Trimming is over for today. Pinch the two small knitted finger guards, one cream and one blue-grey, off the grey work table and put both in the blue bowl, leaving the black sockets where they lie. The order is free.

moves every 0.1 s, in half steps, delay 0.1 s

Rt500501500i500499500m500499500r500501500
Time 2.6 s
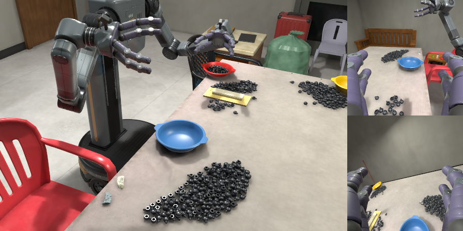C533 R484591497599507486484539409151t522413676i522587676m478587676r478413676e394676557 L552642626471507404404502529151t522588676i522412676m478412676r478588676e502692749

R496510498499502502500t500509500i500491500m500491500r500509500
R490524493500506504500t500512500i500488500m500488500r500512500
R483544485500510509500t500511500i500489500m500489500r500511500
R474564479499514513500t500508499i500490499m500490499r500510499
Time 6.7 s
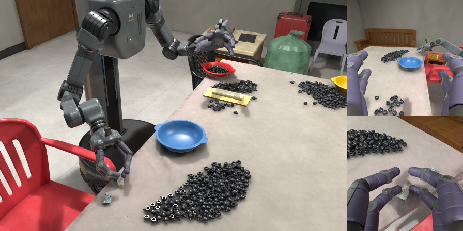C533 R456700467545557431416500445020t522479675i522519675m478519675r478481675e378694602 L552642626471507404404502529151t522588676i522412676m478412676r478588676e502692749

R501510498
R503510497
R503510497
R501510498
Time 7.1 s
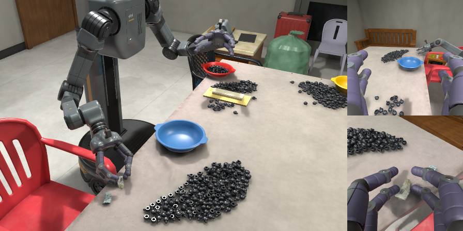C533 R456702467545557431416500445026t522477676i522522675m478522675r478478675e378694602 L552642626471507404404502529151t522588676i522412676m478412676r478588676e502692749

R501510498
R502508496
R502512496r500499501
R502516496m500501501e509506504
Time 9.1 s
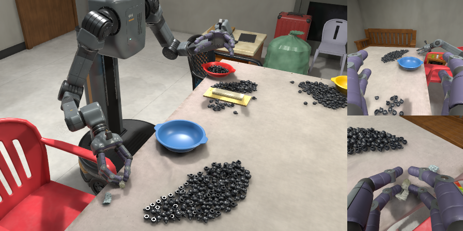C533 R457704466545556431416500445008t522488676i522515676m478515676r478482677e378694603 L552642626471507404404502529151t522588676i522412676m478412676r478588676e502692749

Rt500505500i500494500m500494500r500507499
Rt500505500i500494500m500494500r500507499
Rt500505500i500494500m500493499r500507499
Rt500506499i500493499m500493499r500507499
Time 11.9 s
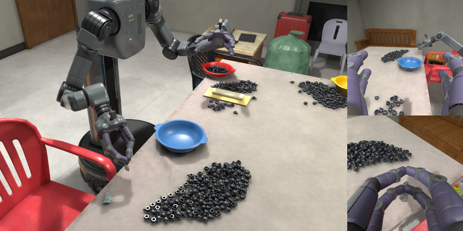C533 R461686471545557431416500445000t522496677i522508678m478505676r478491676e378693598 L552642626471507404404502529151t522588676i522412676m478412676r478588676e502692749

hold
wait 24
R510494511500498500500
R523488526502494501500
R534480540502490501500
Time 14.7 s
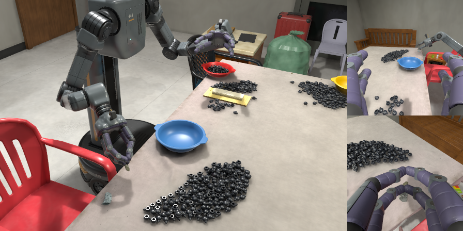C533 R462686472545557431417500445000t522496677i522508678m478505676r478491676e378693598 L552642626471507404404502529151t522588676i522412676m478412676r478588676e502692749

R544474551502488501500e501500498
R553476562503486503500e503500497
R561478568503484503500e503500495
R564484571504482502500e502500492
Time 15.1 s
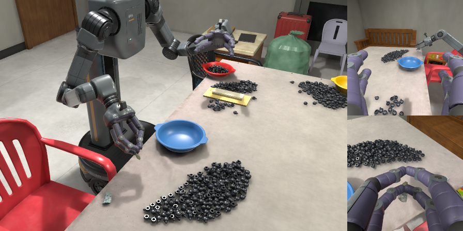C533 R471681483550558436422499438000t522496677i522508678m478505676r478491676e378693597 L552642626471507404404502529151t522588676i522412676m478412676r478588676e502691749

R564490571504482502500e503500493
R564494571504482502500e505500494
R564496571504482502500e506500492
R563498573503482503500e510502489
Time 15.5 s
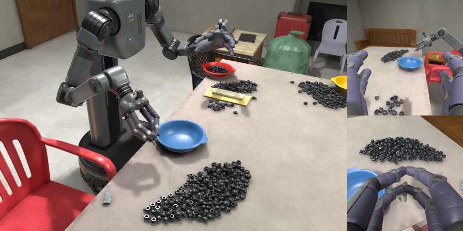C533 R485678499557561444430500429000t522496677i522508678m478505676r478492676e379693596 L552642626471507404404502529151t522588676i522412676m478412676r478588676e502691749

R565500574503482503500e512502488
R566504572504482502500e513502486
R563512569504482502500e512502488
R556534559504484502500e509504500
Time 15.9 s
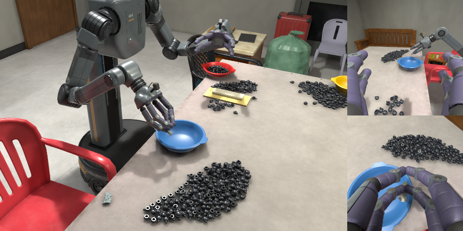C533 R500679515562563453440499420000t522496677i522508678m478505676r478492676e381693593 L552642626471507404404502529151t522588676i522412676m478412676r478588676e502691749

R551554548502488501500e503504512
R535566529e496504522
R520564514e493504525
R510556502501498498500e492502523
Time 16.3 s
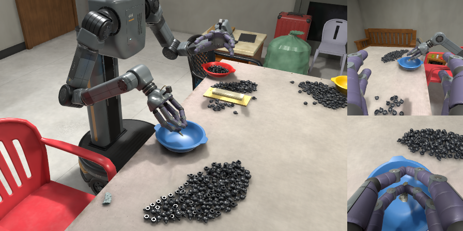C533 R511689526565564459446500416000t522496677i522508678m478505676r478492676e382694595 L552642626471507404404502529151t522588676i522412676m478412676r478588676e502692749

R503548497e492500518
R501534498
R501520498i500459474m500463476r500536478
R500510500t500518489i500470482m500474484r500526485
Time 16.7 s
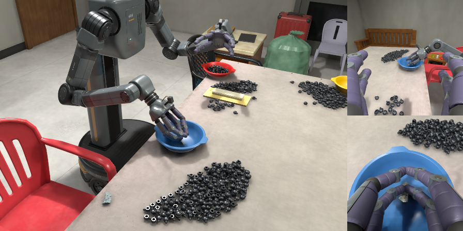C533 R512700526565564460447500415000t522496677i522508678m478505676r478492676e380694599 L552642626471507404404502529151t522588676i522412676m478412676r478588676e502692749

R500504500t500499496i500493493m500496495r500506496
Rt500486499i500509498m500512499r500491500
Rt500486500i500512499m500515500r500488501
Rm500515501r500486502
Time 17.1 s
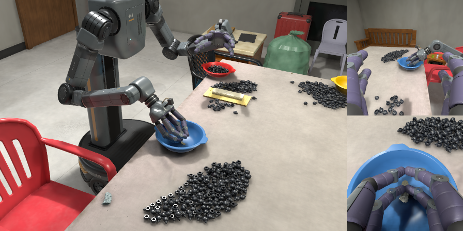C533 R512701526566564460447500415000t522491675i522508675m478508675r478492674e380694600 L552642626471507404404502529151t522588676i522412676m478412676r478588676e502692749

Rm500508501r500493501
R500500500m500502500r500498500
Rm500499500
R500498500t500496500i500505500m500503500r500497500
R499486502t500488500i500513500m500511500r500488500
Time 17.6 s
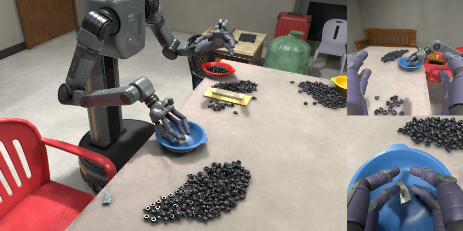C533 R512701526565564460447500415020t522480676i522519676m478521676r478480676e380694600 L552642626471507404404502529151t522588676i522412676m478412676r478588676e502692749

R497470503t500486500i500515500m500514500r500486500
R494450504i500511500e509500486
R488432503e512500479
R475420488500502500500e511496472
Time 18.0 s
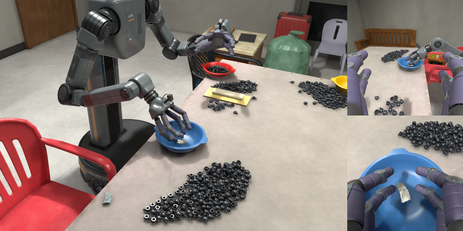C533 R511695526566564460447500415047t522467676i522533676m478533676r478468676e381694598 L552642626471507404404502529151t522588676i522412676m478412676r478588676e502692749

R461420469500506500500e507492470
R447446447498510499500e499492484
R439474428498516499500e489496499
R434494419496518498500e488498508
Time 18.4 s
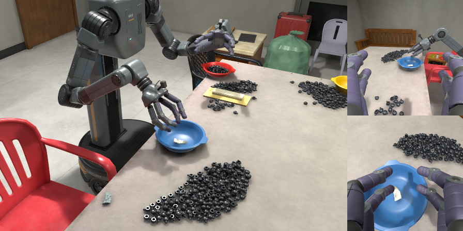C533 R503679520564563457444500417050t522466676i522534676m478535676r478466676e382693593 L552642626471507404404502529151t522588676i522412676m478412676r478588676e502691749

R433502416496520498500e489500510
R433506416496520498500e491500509
R433504416496520498500e495498506
R433502416496520498500e497498503
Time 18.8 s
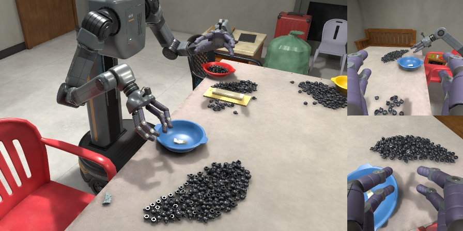C533 R489679501558562447433500426050t522466676i522534676m478535676r478466676e379693594 L552642626471507404404502529151t522588676i522412676m478412676r478588676e502692749

R435502417496518498500e499498497
R436504415496518498500e501498494
R433504416496520498500e502498490
R433502416495520497500e503498488
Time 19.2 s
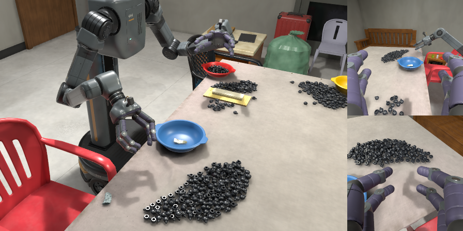C533 R474680483551560439424499436050t522466676i522534676m478535676r478466676e379692594 L552642626471507404404502529151t522588676i522412676m478412676r478588676e502691749

R435502417496520498500e505498485
R435504417496520498500e507496479
R435506417496520498500e507496479
R439516417496520498500e509498480
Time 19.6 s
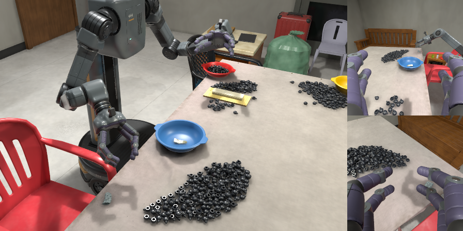C533 R459680464543557430415500447050t522466676i522534676m478535676r478466676e380691590 L552642626471507404404502529151t522588676i522412676m478412676r478588676e502691749

R447528420496518498500e513500482
R467548434496516498500
R485562451496514498500
R497562468
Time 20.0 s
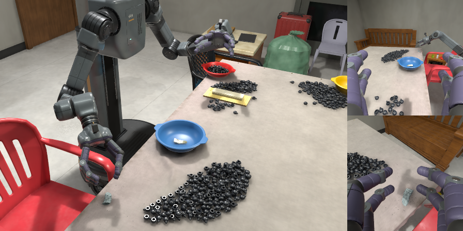C533 R448686447535555424409500459050t522466676i522534676m478535676r478466676e383691586 L552642626471507404404502529151t522588676i522412676m478412676r478588676e502692749

R505554480
R505540489e511506505
R505528494
R503514497
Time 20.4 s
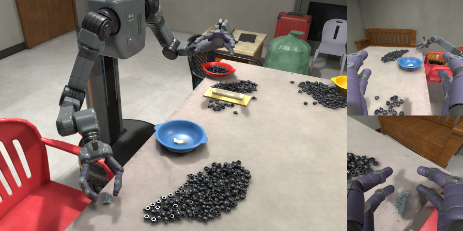C533 R448698441532555423408500462050t522466676i522534676m478535676r478466676e385692586 L552642626471507404404502529151t522588676i522412676m478412676r478588676e502692749

hold
hold
hold
R500500504t500509500i500492500m500491500r500509500
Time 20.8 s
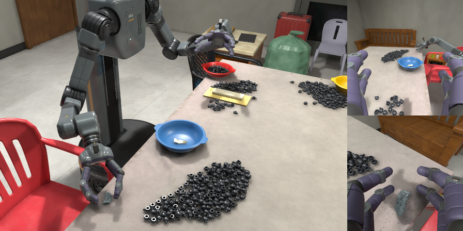C533 R448700441532554423408500462050t522466676i522534676m478535676r478466676e386692586 L552642626471507404404502529151t522588676i522412676m478412676r478588676e502692749

R498502508t500503499i500496499m500496499r500504499
R499502511t500511497i500484496m500484496r500516496
R499502511t500505500i500495500m500495500r500505500
R499502511t500503501
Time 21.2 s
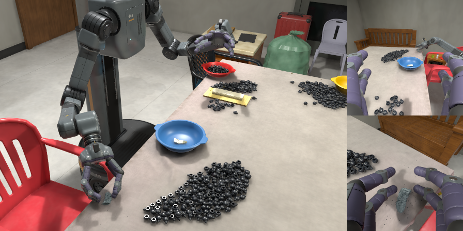C533 R448700443532554423408500462032t522474674i522525674m478525674r478476674e385693587 L552642626471507404404502529151t522588676i522412676m478412676r478588676e502692749

R499502511t500501502i500500502m500500502r500500502
R499502511t500505499i500492498m500491498r500509498
R498504510t500516494i500477491m500477491r500523491
R498504510t500504499i500495499m500495499r500505499
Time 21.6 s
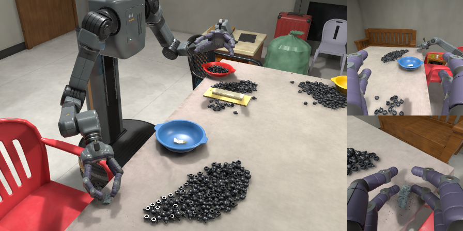C533 R448701445532554422408500462023t522478675i522520674m478520675r478480675e385693590 L552642626471507404404502529151t522588676i522412676m478412676r478588676e502692749

R499504511t500496502i500506503m500507503r500493503
R499504511
R500506509
R500508504i500503501
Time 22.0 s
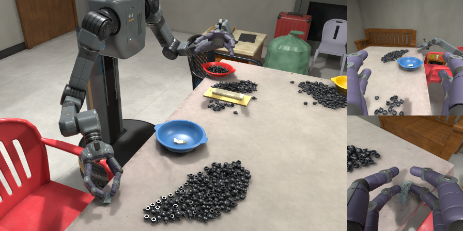C533 R447702447532554423408500462023t522478676i522521676m478521676r478479676e384694592 L552642626471507404404502529151t522588676i522412676m478412676r478588676e502692749

R502510501
R501510498r500499500
R502510496
R502510496
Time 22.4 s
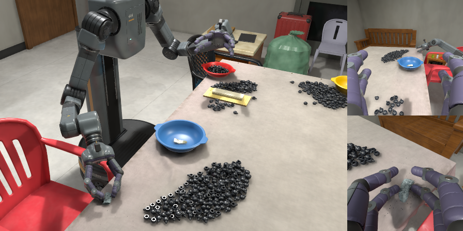C533 R448704447532554422408500462025t522478676i522522676m478522676r478478676e384694593 L552642626471507404404502529151t522588676i522412676m478412676r478588676e502692749

R502514496
R500502500
Rm500501500
hold
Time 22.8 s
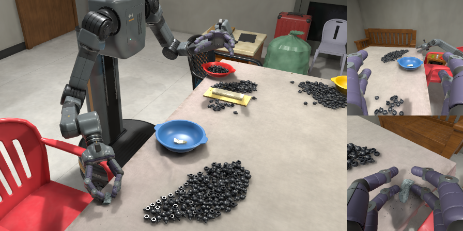C533 R448704447532554422408500462025t522478676i522522676m478522676r478478676e384694592 L552642626471507404404502529151t522588676i522412676m478412676r478588676e502692749

Rr500499500
hold
hold
R500504500
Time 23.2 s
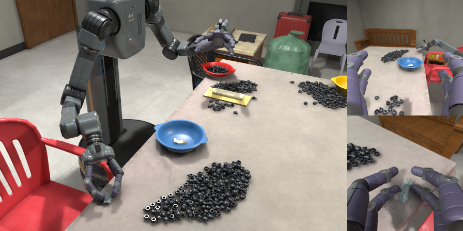C533 R448704447532554422408500462025t522478676i522522676m478522676r478478676e384694592 L552642626471507404404502529151t522588676i522412676m478412676r478588676e502692749

R499508502t500505500i500495500m500497501r500503501
Rt500506500m500496501r500504501
Rt500506500i500495500
Rt500506500i500494500m500493500r500507500
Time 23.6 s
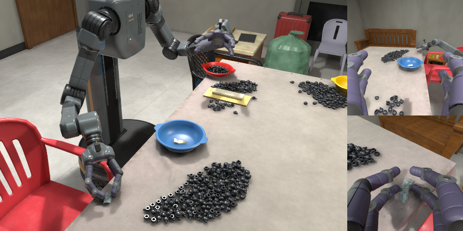C533 R448704447532554422408500462017t522482676i522518676m478521677r478479677e384694593 L552642626471507404404502529151t522588676i522412676m478412676r478588676e502692749

Rt500506500i500495500m500493499r500507499
Rt500506500i500494500m500493499r500508499
Rt500506500i500494500m500493499r500508499
Rt500506500i500494500m500494500
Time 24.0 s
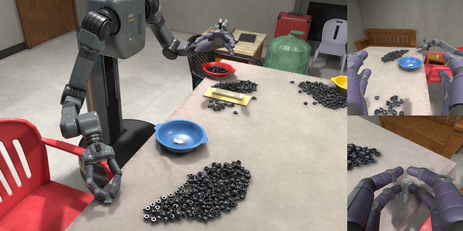C533 R448704447532554422408500462004t522489676i522512676m478515676r478483677e384694593 L552642626471507404404502529151t522588676i522412676m478412676r478588676e502692749

Rt500506500i500494500m500494500r500508499
Rt500506500i500494500m500494500r500508499
Ri500493499m500493499r500508499
Ri500492499m500493499r500508499
